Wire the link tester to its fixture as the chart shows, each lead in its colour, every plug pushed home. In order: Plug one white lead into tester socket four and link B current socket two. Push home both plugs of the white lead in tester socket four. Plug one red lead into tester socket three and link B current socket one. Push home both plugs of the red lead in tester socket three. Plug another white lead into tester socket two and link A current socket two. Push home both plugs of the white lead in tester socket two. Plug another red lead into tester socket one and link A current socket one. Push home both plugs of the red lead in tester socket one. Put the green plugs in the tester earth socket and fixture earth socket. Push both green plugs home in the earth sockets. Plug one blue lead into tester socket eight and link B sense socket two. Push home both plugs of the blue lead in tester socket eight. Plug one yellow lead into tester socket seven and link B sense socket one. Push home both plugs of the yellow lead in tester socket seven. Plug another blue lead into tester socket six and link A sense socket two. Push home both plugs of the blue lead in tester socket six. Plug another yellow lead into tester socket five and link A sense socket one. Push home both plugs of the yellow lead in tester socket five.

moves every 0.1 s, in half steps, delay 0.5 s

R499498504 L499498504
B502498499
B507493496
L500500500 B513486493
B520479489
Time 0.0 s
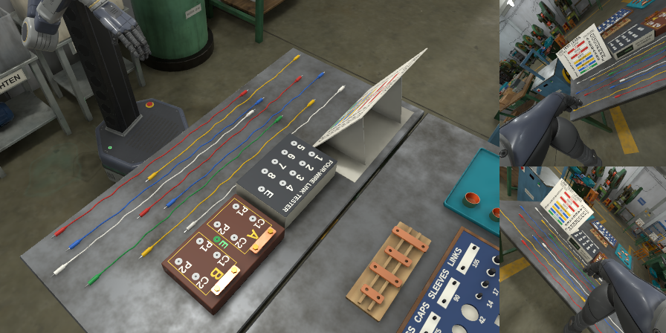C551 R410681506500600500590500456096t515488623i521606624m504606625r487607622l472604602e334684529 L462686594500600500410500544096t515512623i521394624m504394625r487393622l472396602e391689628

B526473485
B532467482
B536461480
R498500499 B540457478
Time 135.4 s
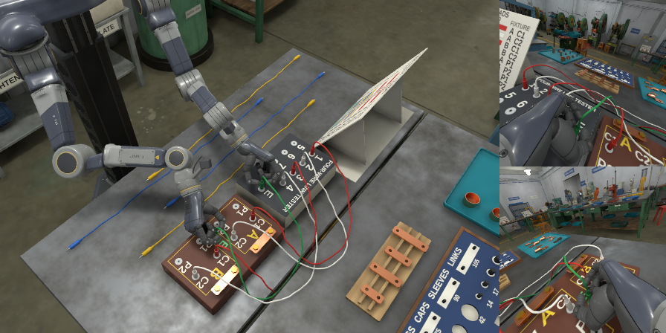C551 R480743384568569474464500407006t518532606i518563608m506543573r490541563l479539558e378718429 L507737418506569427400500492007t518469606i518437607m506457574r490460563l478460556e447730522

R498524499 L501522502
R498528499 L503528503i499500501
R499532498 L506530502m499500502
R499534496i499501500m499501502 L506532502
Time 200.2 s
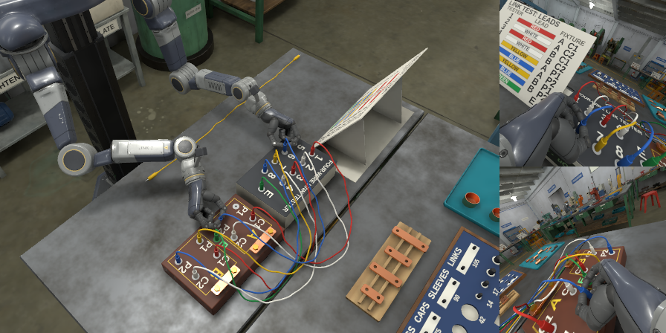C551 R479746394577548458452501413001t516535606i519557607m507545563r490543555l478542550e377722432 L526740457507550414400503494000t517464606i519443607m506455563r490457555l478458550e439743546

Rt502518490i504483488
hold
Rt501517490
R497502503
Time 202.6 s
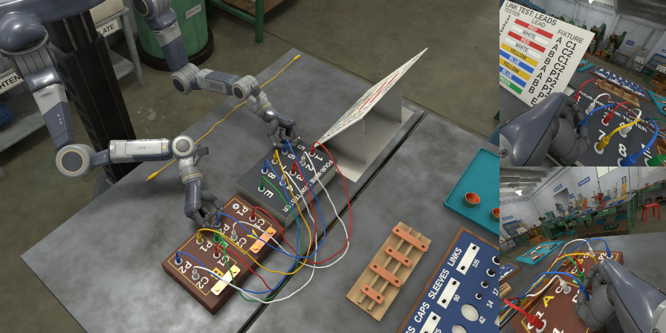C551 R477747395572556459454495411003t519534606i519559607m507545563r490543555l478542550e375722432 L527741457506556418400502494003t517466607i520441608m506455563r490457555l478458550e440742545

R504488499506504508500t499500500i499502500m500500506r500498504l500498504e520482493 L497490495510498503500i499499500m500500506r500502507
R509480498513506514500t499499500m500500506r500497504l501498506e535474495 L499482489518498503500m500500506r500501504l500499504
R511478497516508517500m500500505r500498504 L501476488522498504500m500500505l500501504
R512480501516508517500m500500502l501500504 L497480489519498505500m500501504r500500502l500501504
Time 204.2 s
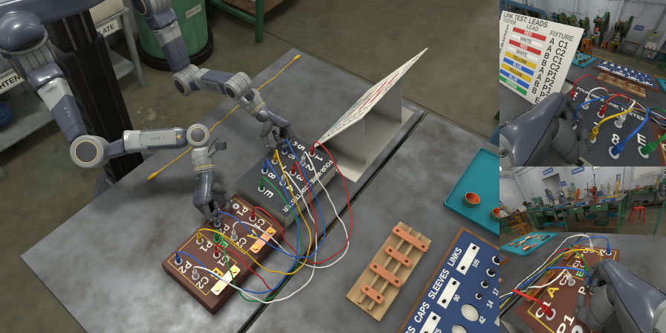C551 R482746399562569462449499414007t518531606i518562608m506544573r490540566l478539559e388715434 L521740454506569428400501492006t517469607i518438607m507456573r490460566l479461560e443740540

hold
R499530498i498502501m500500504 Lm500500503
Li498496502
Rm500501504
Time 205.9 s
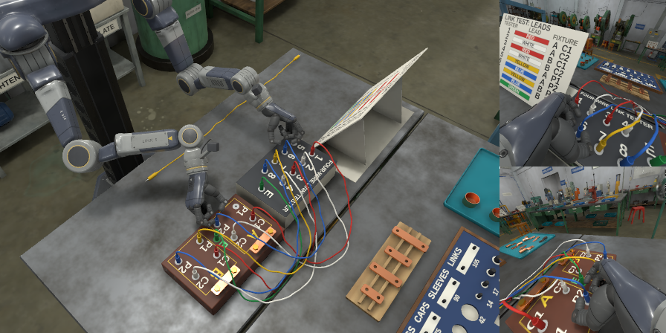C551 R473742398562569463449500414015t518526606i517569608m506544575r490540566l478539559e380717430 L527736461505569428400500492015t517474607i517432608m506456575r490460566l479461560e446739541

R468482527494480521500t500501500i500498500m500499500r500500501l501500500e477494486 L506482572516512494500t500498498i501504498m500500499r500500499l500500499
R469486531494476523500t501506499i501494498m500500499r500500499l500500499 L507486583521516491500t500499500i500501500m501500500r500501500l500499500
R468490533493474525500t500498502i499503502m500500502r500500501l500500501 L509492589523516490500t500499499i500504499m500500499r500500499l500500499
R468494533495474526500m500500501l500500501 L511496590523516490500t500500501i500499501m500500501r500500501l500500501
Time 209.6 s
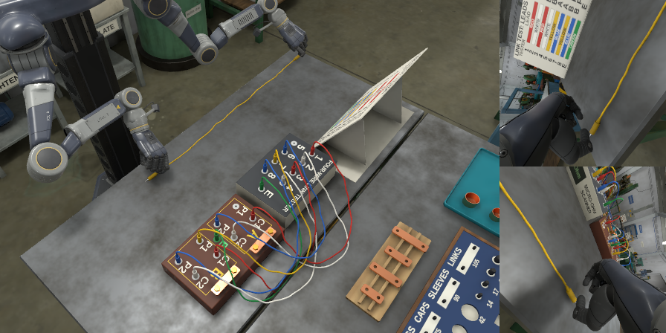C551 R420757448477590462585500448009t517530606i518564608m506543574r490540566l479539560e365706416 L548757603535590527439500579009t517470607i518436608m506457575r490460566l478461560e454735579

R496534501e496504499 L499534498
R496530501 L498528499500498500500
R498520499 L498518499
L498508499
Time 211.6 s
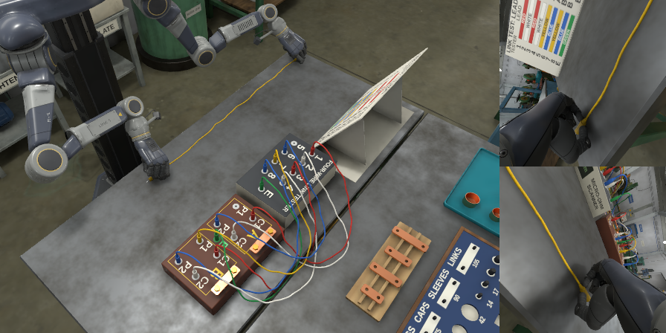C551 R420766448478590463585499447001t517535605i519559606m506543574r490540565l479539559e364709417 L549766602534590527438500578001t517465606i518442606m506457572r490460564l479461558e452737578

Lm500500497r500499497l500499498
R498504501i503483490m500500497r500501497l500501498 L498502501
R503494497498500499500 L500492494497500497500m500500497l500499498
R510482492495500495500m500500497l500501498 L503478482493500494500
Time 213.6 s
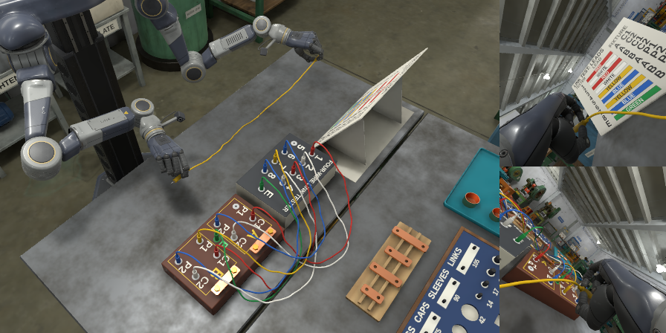C551 R452726415529570435546430445000t516537605i519558607m507545563r490543556l478542551e364697412 L561726546569571482438569537000t516464605i518443608m506455563r490457556l478458551e442743559

R472444441520506470500l500499501e445498498 L440442399467494516500
R470446442524504471500e444498500 L438446400468496520500
R470448440526502472500e446496502 L438446400467498522500
R473448439526502472500e451498504 L440448399467498522500
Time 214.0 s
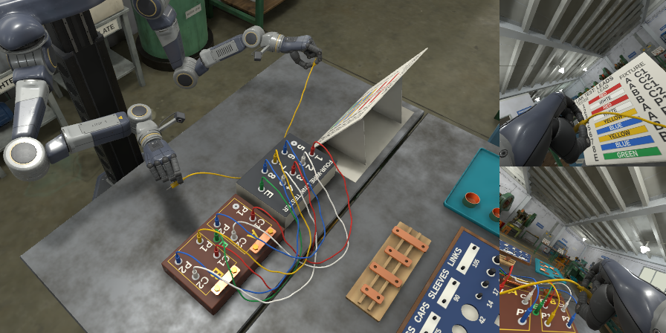C551 R453712400543565438523425437000t518537605i519557607m507545562r490543555l478542550e355695410 L553712521569565469435575512000t517463605i519443607m506455563r490457556l478458551e439744552

R478448436529500470500e462496504 L447448395467500524500
R485450432531498469500e466496503 L456450393466502528500t503485491i504516489
R500452423535494468500t502508496i502492495m500500501r500500501l501500500e483494502 L472454389462506533500t502489494i503512492m500500499r500500499
R518458418542490468500t502510495i502490494e501488496 L491458386462510535500t502493497i502509495
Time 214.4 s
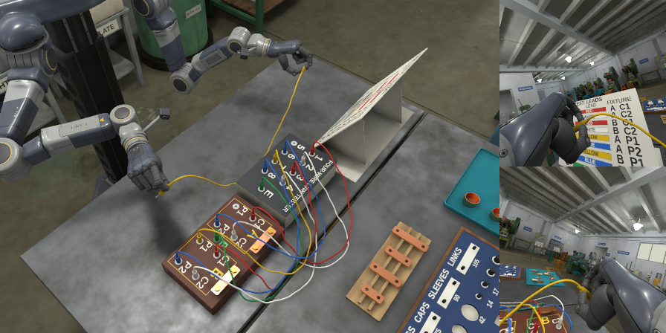C551 R447699386557564448502436423000t518536605i518557607m507545562r490544555l477542551e343694409 L538698495561564453424565490000t518463605i519443607m506455563r490457556l478458551e440741542

R548472415545482471500t502512494i503489493e523478490 L531472392462520540500t501492496i502509494
R578486419545474471500t502514493i503487492e552470485 L567486404462526540500t502489495i503511493
R598492429538474475500t502515492i501485490e578468486 L588494418468526535500t502487493i503513491
R606496444530478479500t504516490i499484488e602472492 L592498425474524528500t503484492i501516489m500500501
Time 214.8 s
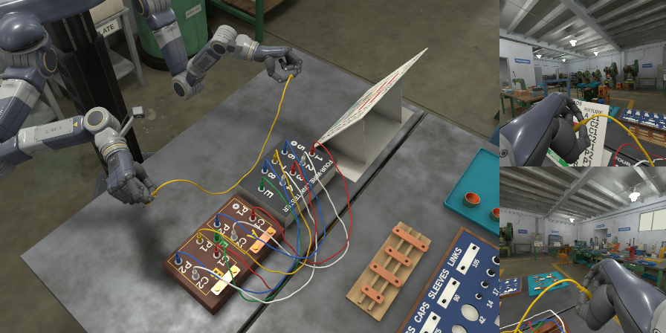C551 R445688370572560465491458410000t518536605i519557607m507545562r490544555l478542551e336693410 L528687470547560435413542476000t518463605i518443607m506455563r490457556l478458551e445733525

R613506472518486486500e613478501 L585504438483516518500t504483490i498517488
R619518505508494494500e617484513 L573514451490506508500
R611538540t503516491e603498519 L552530468
R600558568e581514524 L529546485
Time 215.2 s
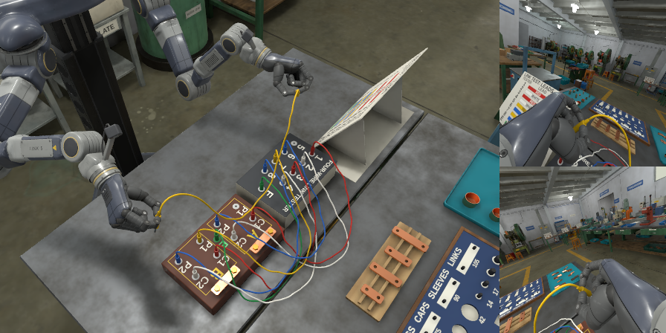C551 R461684353587550497502491400000t516537605i519557607m507545563r490544556l478542551e346687407 L538683446518550415402510485000t517463605i524444607m507455562r490457555l478458550e456718513

R585572583499500504500e567528526 L513556497501500498500
R576574589t502513493i503486491r500500499e558536530 L505562503t503484491i503517488
R566576592499502502500t502508496i502490493m500500499l500501499e553540533 L499562510t503488494i503513491m500500499
R559576597t502505498i502493495e548544536 L491564516502498499500t502493497i501509494
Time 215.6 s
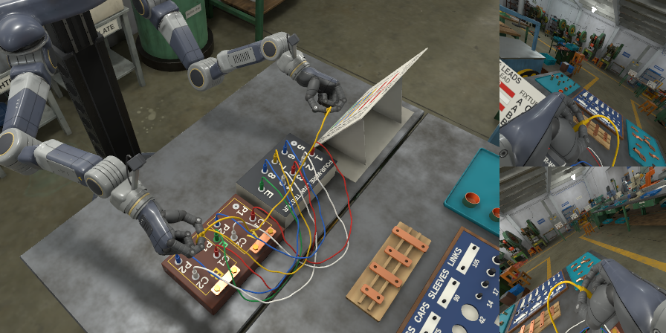C551 R485687352590543508509501400000t518537605i519557607m507545563r490544556l478542551e368683409 L553686433507544410400499492000t517463605i519443607m506455563r490457555l478458550e465706510

R540574604499502502500 L477562531t502494498i502508495
R520572609l500500501 L465560546502500501500
R487564608499500502500 L451556568
R457556606e462566517 L437550587502502501500t501490495i502510493m500500501
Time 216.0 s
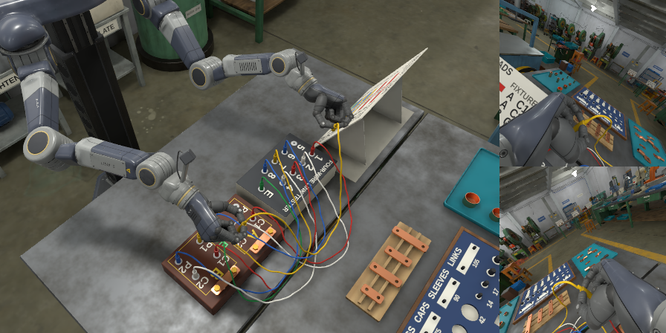C551 R501702368589545508509501400000t518537605i519557607m507545563r490544556l478542551e380691415 L555698432507544411400500493000t517463605i519443607m506455563r490457555l478458550e463712513

R438556591t500507497m500500501e450564516 L436556591t501488493i502512491
R439564575t501510495i501490494e448564523 L443564582t502486492i502514490
R454570550499500502500t501512494i501488493r499500501e460556526 L461570562t502484491i502516489
R469568529t502514493i502487492e473542524 L479570540500502500500t502482490i503517488
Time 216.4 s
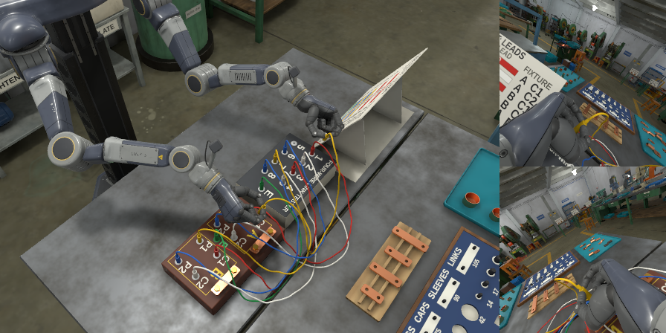C551 R508718390589546507508501400000t519536605i520557607m507545562r490544555l478542550e382705422 L549712440507546411400500492000t519464606i519443607m507455562r490457555l478458550e455725520

R482556512i501487491e483528518 L490560522t501483490i504516488
R489542503t502508496i499490494m500500499r500500499l501500499e490518514 L495542511t501487494i503513492m500500499
R494522500t501506498i500493496e496508507 L497522505t500492496i502509494
Ri500493496l501500500e501502502 Lt500494497i502508495
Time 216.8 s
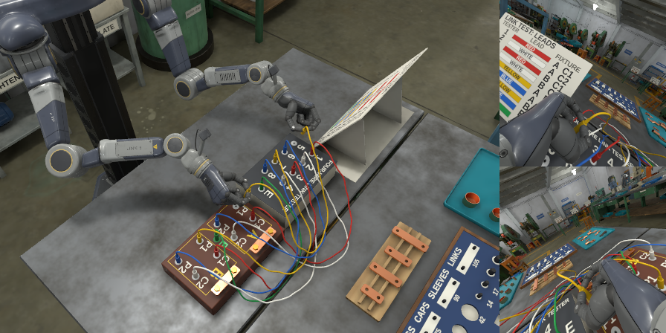C551 R496731409588546507507500400000t518536605i519557607m507545563r490544555l478542551e371718427 L537725459507546412400500492000t519464606i519443607m506455563r490457555l478458550e442738533

R498498501i499493495
Lt500493497
hold
hold
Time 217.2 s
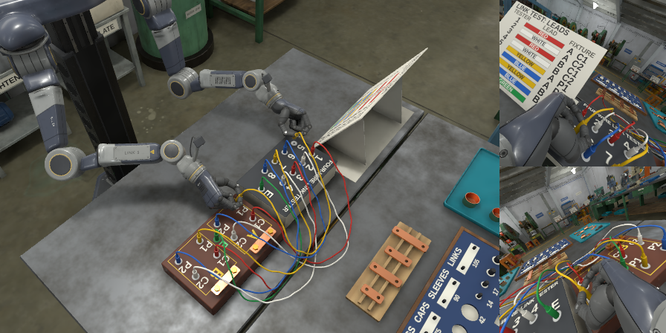C551 R493743411588547507507500400000t518536605i521557607m507545562r490543555l478542550e368723430 L535737463506546412400500493000t519464606i519443607m507455562r490457555l478458550e438741538

R499502502494498500500 L499502498506500500500
R501506502489496501500 L500508494511502497500
R503508505487496503500 L500508492513502497500
R503508505489496503500 L500508494513502497500
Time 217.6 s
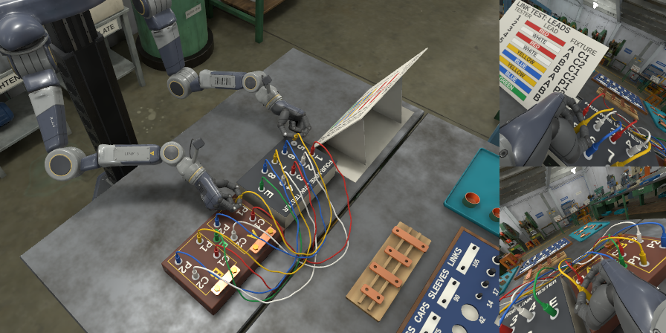C551 R493743411588547507507500400001t518536606i519557607m507545562r490543555l478542551e368723430 L535737463506547412400500493000t519464606i520443607m507455562r490457555l478458550e438741538

R501504502494496500500
hold
hold
L499498502
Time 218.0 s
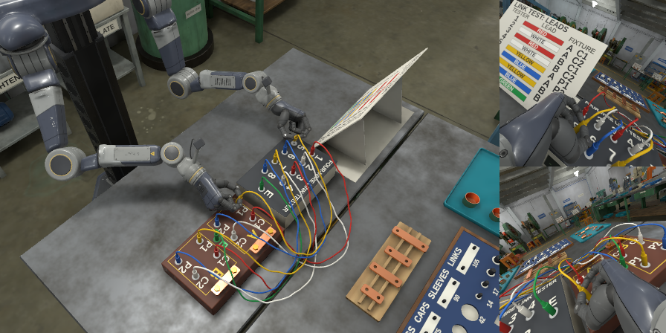C551 R493744411588548506509495401001t518536606i519557607m507545562r490543555l478542551e368724431 L535739462506551414400502494000t519465606i520443607m507455562r490457555l478458550e439740537

hold
R498498501 L500500500
R496500501 L500502500
R496502501
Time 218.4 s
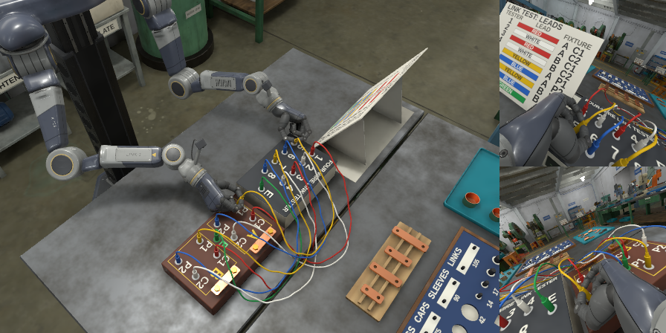C551 R494745412587549505511491401001t518536606i519557607m507545562r490543555l478542551e368724431 L535740461506555417400503495000t519465606i520443607m507455562r490457555l478458550e439740536

L499502504
R498502501
R498504501 L497504503
R498502501
hold
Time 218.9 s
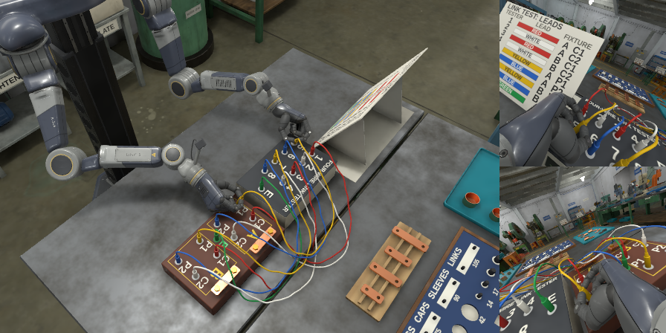C551 R493745412587549505511491401001t518536606i519557607m507545562r490543555l478542551e368724431 L535740461506555417400503495000t519465606i520443607m507455562r490457555l478458550e440740536

hold
hold
Rt500509495i502491494m500500501r500500501
Rt500508496i502492495 Lt500492496i501509494m500500501
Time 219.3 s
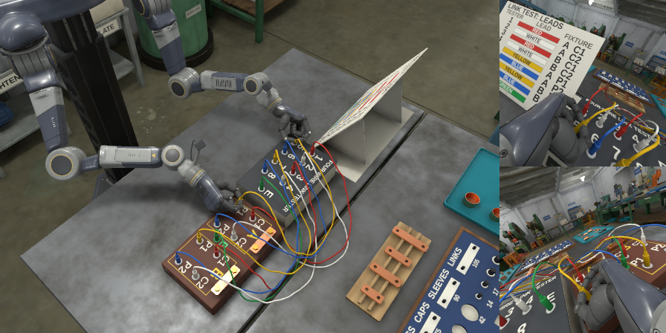C551 R493746412587549505511491401001t518536606i519557607m507545562r490543555l478542551e368725431 L535741462506555417400503495000t519465606i520443607m507455562r490457555l478458550e439740536

Lt500493497i501508495
Rt500506497i501493496
hold
hold
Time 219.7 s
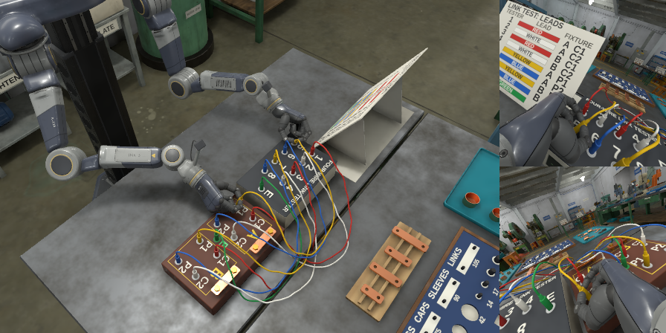C551 R493746412587549505511491401001t519536606i519557607m507545562r490543555l478542551e368724431 L535741462506555417400503495000t519465606i520443607m507455562r490457555l478458550e439740536

Rt500509496i502491495
Rt500507497i501493496
hold
hold
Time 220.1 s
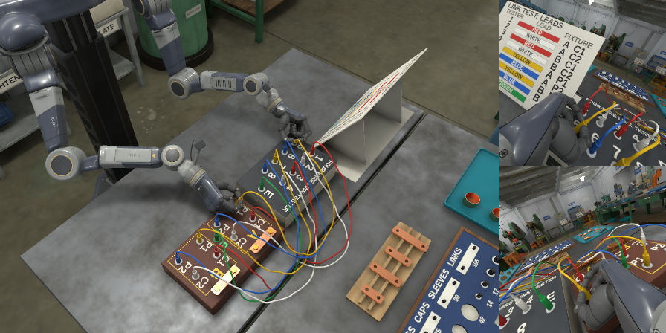C551 R493746412587549505511491401001t518536606i519557607m507545563r490543556l478542551e368725431 L535741462506555417400503495000t519465606i520443607m507455563r490457555l478458550e439740536

hold
Ri502492495
hold
Ri502493496
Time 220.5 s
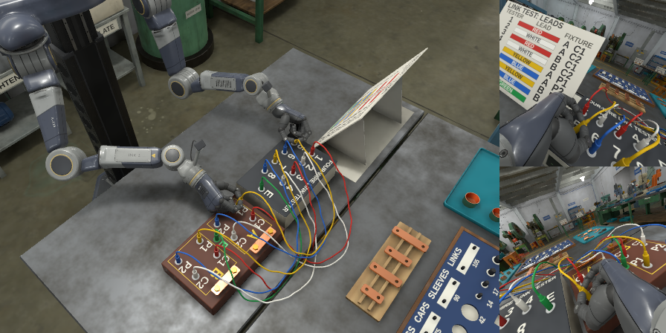C551 R493746412587549505511491401001t518536606i519557607m507545563r490543556l478542551e368724431 L535741462506555417400503495000t519465606i520443607m507455563r490457555l478458550e439740536

Ri501493496
hold
Rt500508497i501492496 Lt500492496i501509494
Lt500493497i501508495
hold
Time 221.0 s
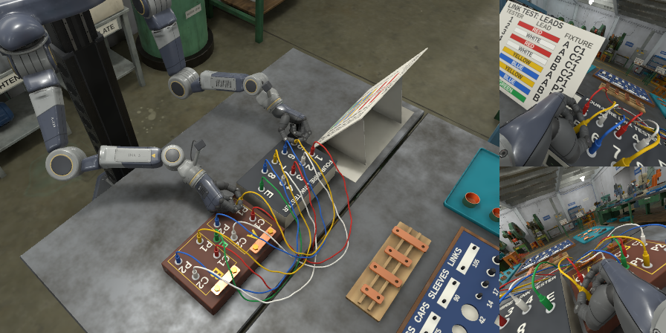C551 R493746412587549505511491401001t518536606i519557607m507545563r490543556l478542551e368725431 L535741462506555417400503495000t519465606i520443607m507455563r490457555l478458550e439740536

hold
Lt500492496i501509494
hold
Lt500493497i500508495
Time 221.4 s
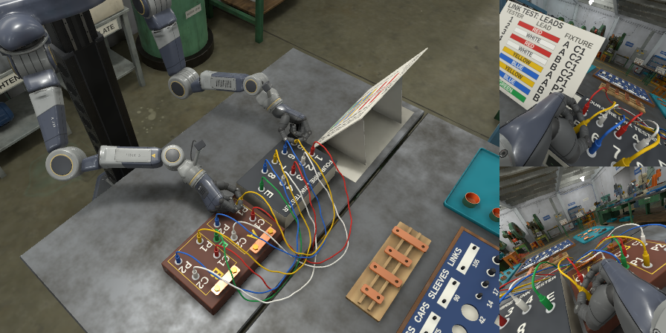C551 R493746412587549505511491401000t518536606i520557607m507545563r490543556l478542551e368725431 L535741462506555417400503495000t519465606i520443607m507455563r490457555l478458550e439740536

L499498502t500491496i499510493
R496498501 L499498504t500489495i500511492
R494500500 L498500506
R492500500e497496495 L497500510t500493497i502508495m500500499
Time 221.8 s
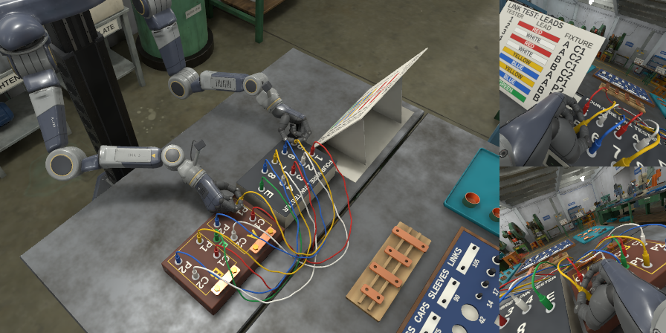C551 R493746412587549505511491401000t518536606i520557607m507545563r490543556l478542551e368725431 L535741462506555417400503495000t519465606i521444607m507455563r490457555l478458550e439740536

R489500501t500509495i500491494 L497498512
R488502499t500512494i501489493 L498500514t500491495i501510493
R488504499t501514493i502487492 L498502516t500489494i502512492
R489504501499500502500t501516491i503485490 L498502516t500486493i502514491m500500501
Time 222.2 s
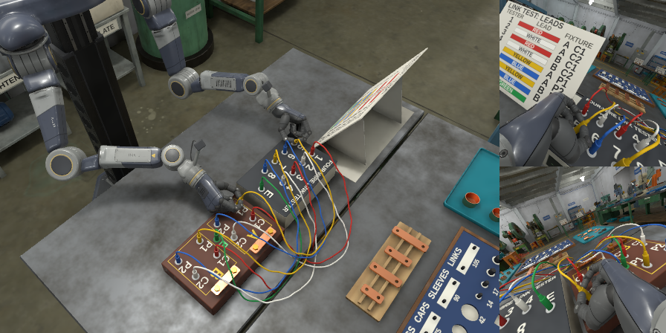C551 R493746412587549505511491401000t518536606i520557607m507545563r490543556l478542551e367725431 L535741462506555417400503495000t519464606i520443607m507455563r490457555l478458550e439740537

R489504501t500517489i502483489 L498504516t500484491i503515489
R491504502t501519488i503482488 Lt500482490i504517488
R494504500499500502500 L497504505t500481489i504518487
hold
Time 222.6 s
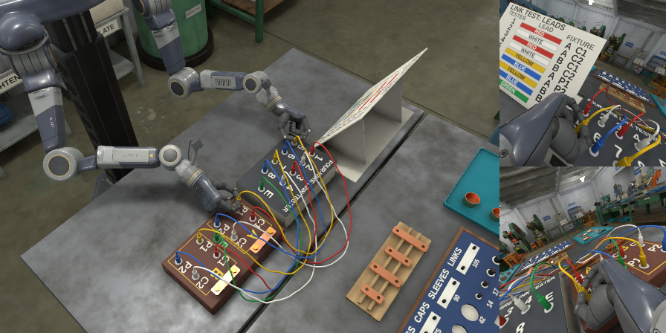C551 R491746412587549505511491401001t519536606i519557607m507545563r490543556l478542551e366725431 L535740464506555417400503495001t520465606i520443607m507455562r490457555l478458550e439741538

Ri504482487
hold
hold
hold
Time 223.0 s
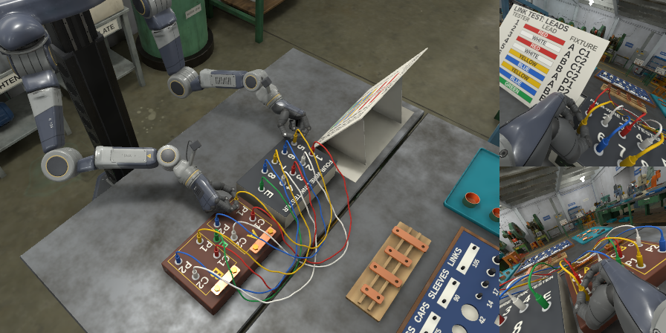C551 R490746412587549505511491401000t519536606i519557607m507545563r490543556l478542551e365725431 L535740466506555417400503495001t520465607i519443607m507455563r490457555l478458550e438741539

R497506503 L498506501
R497508503499500502500 L498510501
R497510503500500506500 L498512501
R497512503500500508500 L498512501503500503500
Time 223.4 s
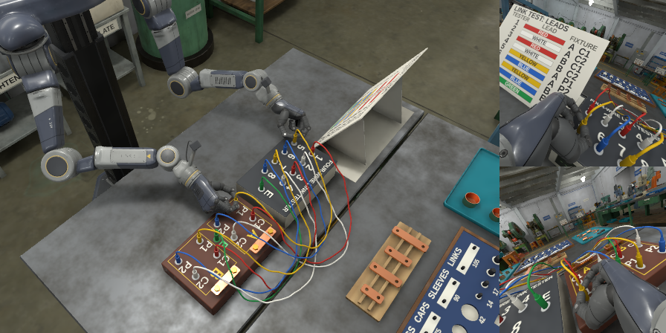C551 R490746411587549505511490401000t520536606i519557607m507545563r490543556l478542551e365725431 L535741466506555417400503495001t520465607i519443607m507455563r490457555l478458550e438741539

R499510504500500506500 L498510499504500501500
R497510503500502506500 L498510501506500502500
L498510501
Rt499519488
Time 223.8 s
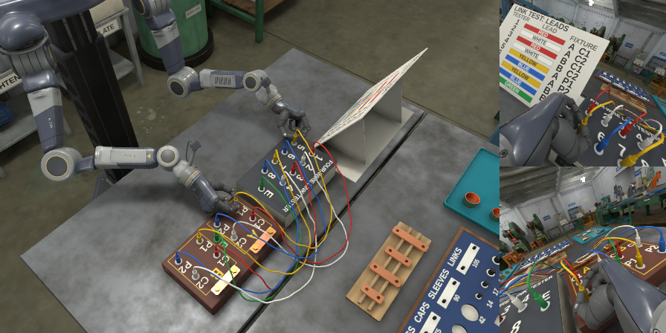C551 R490747411586551505512490401000t520536606i519557607m507545563r490543556l478542551e365725431 L535741466506555417400503495001t520465607i519443607m507455563r490457555l478458550e438741539

R499508502501500502500
hold
hold
R497502503 L498504501
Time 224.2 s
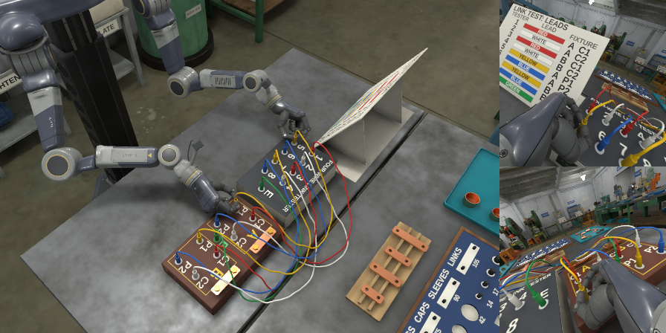C551 R490747411584554504511490401000t520536606i519557607m507545563r490543556l478542551e366724430 L535741466506557418400503495001t520465607i519443607m507455563r490457555l478458550e438741538

R497498503t499515491i503486491 L498498501t499486492i503514491
Rt500505497i501495497 Lt500495497i501505497
Rt500499500i501500500 Lt500501500i500499500
Rt500498500i500502500 Lt500502500i500498500
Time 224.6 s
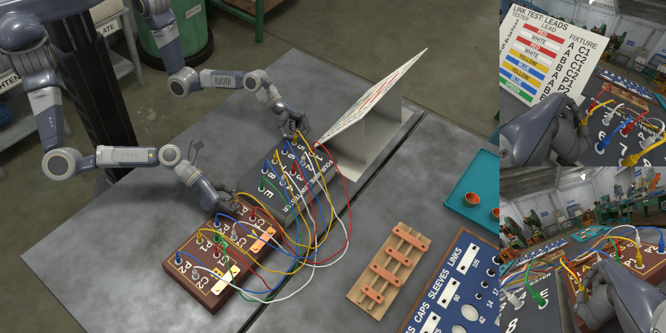C551 R490748411584554504511491401000t520536606i519557607m507545563r490543556l478542551e366724430 L535741466506557418400503495001t520465607i519443607m507455563r490457555l478458550e438741538

R498498501t501497500i500503500 Lt501504501i500497500
Rt501497500 Li500497500
Rt500498500i500502500 Lt500502500i500497500r500500501
Rt498499500m500499505r500500503l500500502 Lt498500499m500501505r500501502l500501501
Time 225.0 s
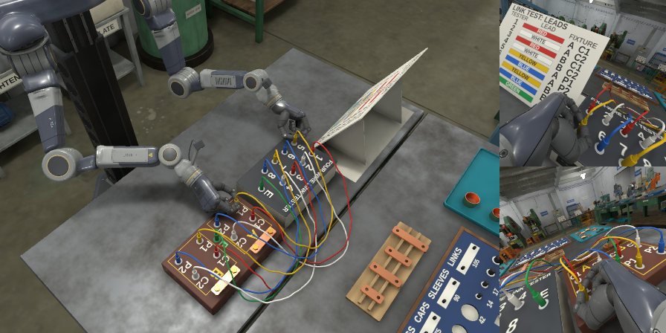C551 R490747412584554504511491401002t520535607i519558607m507545563r490543556l478542551e366724430 L535741466506557418400502495002t520466607i519442607m507455563r490457555l478458550e439741538

R499496502499500502500i499501501m500499506r500498506l501498505 L498496499i499499500m500501506r500502506l500501504
R504490501503502511500t498499500m500500506r500499504l501497506 L497488495508498500500m500500506r500503505l501503507
R510482503507506520500i499501500m500500506r500498505l500499503 L499480489518498503500t499500500m500500506r500501506l501501504
R514476504510508525500m500499505r500498503l500500502e550452476 L499476487519496505500m500500502r500501505
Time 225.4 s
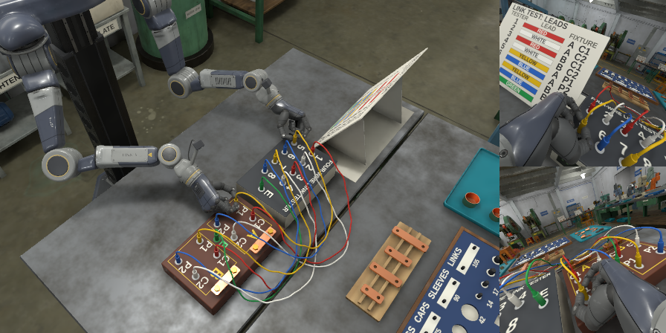C551 R490747412584555505511491401006t520532607i519561607m507545563r490543556l478542551e366724430 L535742466505557418400502495007t520469607i519438607m507455563r490457556l478458550e438741538

R512478507510506525500r500498503l500500502e550452482 L497480489519496505500m500500502r500500504l500500502
R506486524r500500502e535474495 L477486492m500500502
R498496539501502504500m500500501r500500502 L462494496504500499500
R496506530l500500501 L469506500l501500501
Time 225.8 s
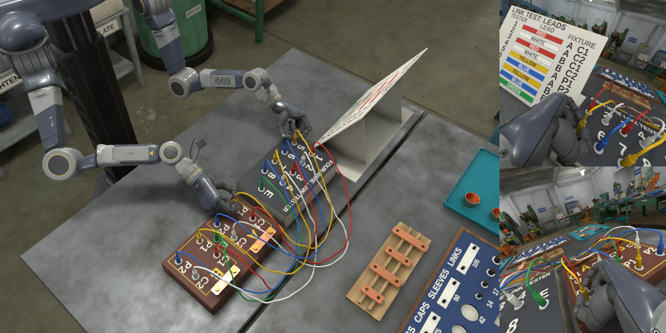C551 R491745412578563504509496401007t518531606i518562608m507544571r490541563l478540556e370720428 L535739465506564423400501494006t518468606i518438607m507456571r490460563l478460556e440740536

R497512512 L487514501m500500501l501500501
R498520501l501499501 L498520499
R498520499 L502522501
R499522498m499500501 L501524502m499500501l500501501
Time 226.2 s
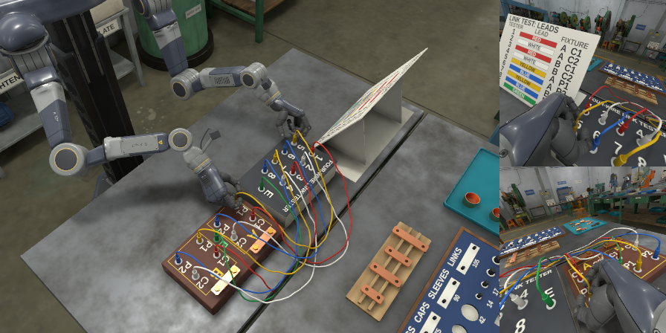C551 R492744416572570505507500400007t518531606i518563608m507543573r490540565l478540558e377714426 L531737463506570428400500492006t518468606i518438607m507456573r490460566l478460558e440739533

R501528498i500500501 L501528502i500499501
R501530498 L504530501m499500502
R501532496i499501501m500501502 L504532501
R502528494 L504530501i499498501m500500502
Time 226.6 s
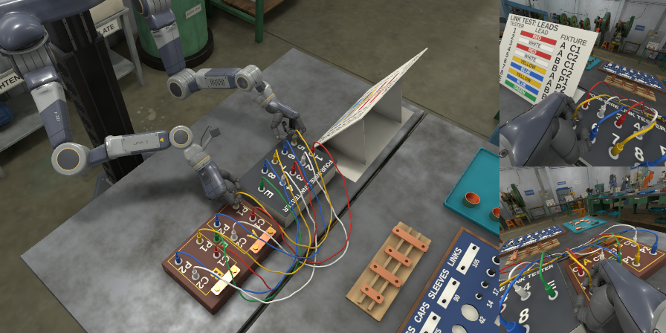C551 R492746417572569504507499400007t518531606i518562607m507543573r490540566l479539559e377716427 L530740463507569428400502492006t518468606i518438607m507456573r490460566l479460559e439740534

R502530494 L504530501m500500503
Ri498503502m500501503 Li498498501
Rm500501504 L504530499502500507500i498497502m501500503
Ri497504502
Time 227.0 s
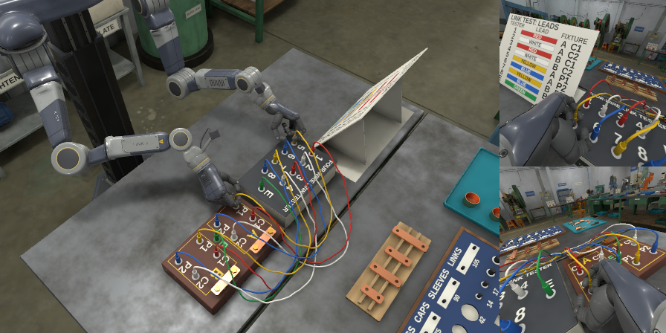C551 R492747417572569504507498400006t518531606i519561607m506543572r490540566l479539559e376716428 L530741464507569428400503492006t518468606i519438607m506457573r490460566l479461560e439740535

Rm500502504 Li498497502
R501526496t499496500i496508502m500502504 L504526501t500504501i497493502m500499503
R501508496t499495500i496511502 L504506501t499506501i496490502
R502488492i496511501m500502504e501488490 L506486502i496489501
R502480484i497510501 L514480502t499502499i496490501
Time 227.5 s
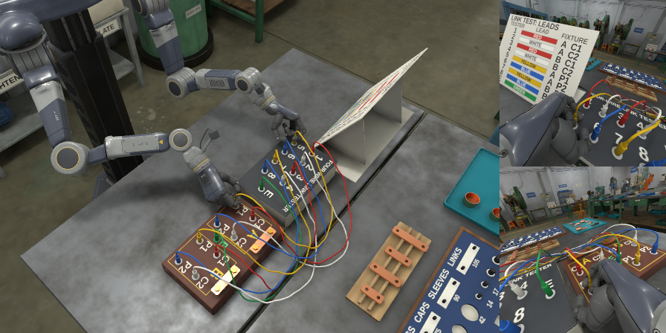C551 R492747417572569503507497400006t518531606i518561607m506543573r490540566l479539559e377717428 L530741464508569428400503492005t518468606i519439607m507457574r490460566l479461560e439740535

R501476482i497505500m500500502 L518476503t500500499i498496500
R488482484i500497499 L513482514i500503499
R473488485i501494499m499499500 L511490528i501505499m499500499
R456488488m500499497 L508488546m500500498
R442482493m500500498e450506487 L507482558m500500498
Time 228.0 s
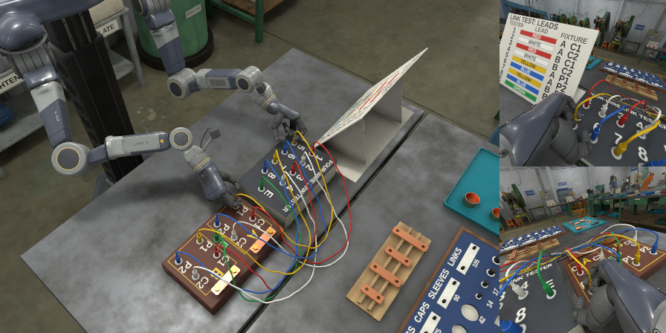C551 R492746416571570504506499400016t517526606i517571609m506545576r490540566l479539559e377715426 L531740463506570429400501492016t517474607i517429609m507456576r490460566l479461560e441739533

R439468496m500500498 L510468563i500501500
R443456497t499495500i499505500 L513454559t499506500i499495500
R452448500t498487504i498513504 L508446548t498513504i498487504
R461444500t497484509i498512507e476484483 L500444539t497515508i498485508
